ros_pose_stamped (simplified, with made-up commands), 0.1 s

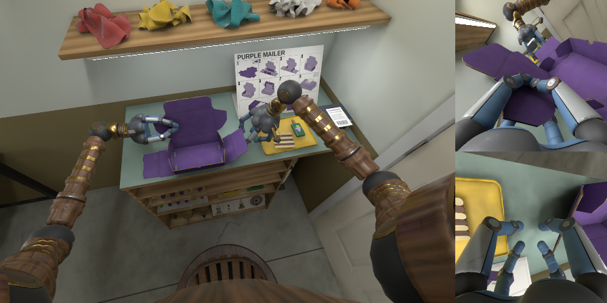R 646 -182 909, 10 38 -92, 54 75 37, 50, tips 0 -35 179, 34 0 179, 0 35 179, -35 0 179. L 671 143 983, 4 -99 -10, -100 -4 -2, 0, tips 0 6 177, 12 4 180, 7 -11 178, -6 -9 174. Base. Head -7 57. Camera 105 -9 1643, 53 -7 -84, -13 -99 0
right_pose: {position: {x: 0.6461, y: -0.1815, z: 0.9089}, orientation: {x: -0.288, y: -0.936, z: -0.200, w: 0.007}}
right_gripper: {position: 0.0498}
right_thumb: {thumb_x: 0.0000, thumb_y: -0.0347, thumb_z: 0.1790}
right_index: {index_x: 0.0343, index_y: -0.0005, index_z: 0.1791}
right_middle: {middle_x: -0.0005, middle_y: 0.0347, middle_z: 0.1791}
right_ring: {ring_x: -0.0348, ring_y: 0.0004, ring_z: 0.1791}
left_pose: {position: {x: 0.6707, y: 0.1430, z: 0.9827}, orientation: {x: 0.529, y: -0.518, z: 0.487, w: 0.462}}
left_gripper: {position: 0.0000}
left_thumb: {thumb_x: 0.0000, thumb_y: 0.0064, thumb_z: 0.1771}
left_index: {index_x: 0.0124, index_y: 0.0041, index_z: 0.1798}
left_middle: {middle_x: 0.0070, middle_y: -0.0111, middle_z: 0.1778}
left_ring: {ring_x: -0.0059, ring_y: -0.0089, ring_z: 0.1739}
base: {forward: 0.0000, left: 0.0000, turn_left: 0.000}
head: {pan: -0.128, tilt: 0.998}

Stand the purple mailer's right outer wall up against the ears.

right_pose: {position: {x: 0.6442, y: -0.1641, z: 0.9166}, orientation: {x: -0.273, y: -0.914, z: -0.294, w: 0.058}}
right_gripper: {position: 0.0497}
right_thumb: {thumb_x: 0.0000, thumb_y: -0.0347, thumb_z: 0.1789}
right_index: {index_x: 0.0345, index_y: -0.0003, index_z: 0.1791}
right_middle: {middle_x: -0.0003, middle_y: 0.0347, middle_z: 0.1791}
right_ring: {ring_x: -0.0349, ring_y: 0.0005, ring_z: 0.1790}
left_pose: {position: {x: 0.6697, y: 0.1423, z: 0.9780}, orientation: {x: 0.531, y: -0.518, z: 0.486, w: 0.463}}
left_gripper: {position: 0.0005}
left_thumb: {thumb_x: 0.0000, thumb_y: -0.0197, thumb_z: 0.1579}
left_index: {index_x: -0.0296, index_y: 0.0003, index_z: 0.1449}
left_middle: {middle_x: -0.0004, middle_y: 0.0277, middle_z: 0.1459}
left_ring: {ring_x: 0.0243, ring_y: 0.0001, ring_z: 0.1482}
base: {forward: 0.0000, left: 0.0001, turn_left: 0.000}
